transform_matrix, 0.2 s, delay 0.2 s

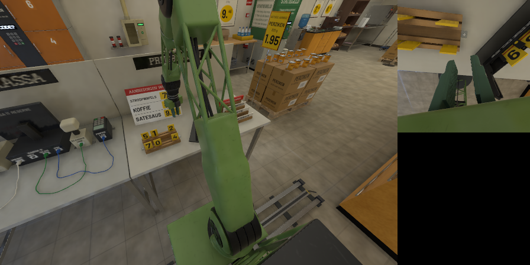R 741 -23 205, 0 -1 -100, 37 -93 1, 24. Base. Camera 13 159 760, 64 -31 -70, -44 -90 0
matrix: 0.930 0.367 0.002 0.741 0.367 -0.930 -0.008 -0.023 -0.001 0.008 -1.000 0.205; gripper: 0.024
base: 0.000 0.000 0.000

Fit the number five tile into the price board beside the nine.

matrix: 0.635 0.772 0.005 0.757 0.772 -0.635 -0.001 0.076 0.002 0.004 -1.000 0.204
